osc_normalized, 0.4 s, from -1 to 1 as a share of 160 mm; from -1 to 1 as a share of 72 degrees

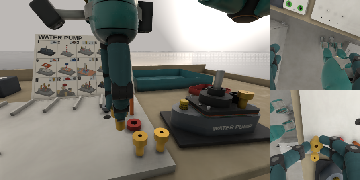R 339 -98 112, 0 0 -100, 96 -26 0, 15, tips 0 -16 145, 12 15 146, -12 16 146. L 344 276 398, 0 0 -100, 0 -100 0, 126, tips 0 75 145, 12 -74 147, -12 -74 147. Base. Head -29 18. Camera 190 -44 189, 83 -45 -31, -48 -88 0

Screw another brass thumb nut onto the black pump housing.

[0.056, -0.315, 0.171, 0.004, -0.001, 0.454, 0.99, 0.000, 0.006, -0.003, 0.000, 0.000, 0.000, 0.000, 0.000, 0.000, 0.000, 0.000, 0.000, 0.000, 0.000, 0.000, -1.00, 0.000, 0.000, 0.000, 0.000, 0.000, 0.000, 0.000, 0.000, 0.000, 0.000, 0.000, 0.000, 0.000, 0.000]
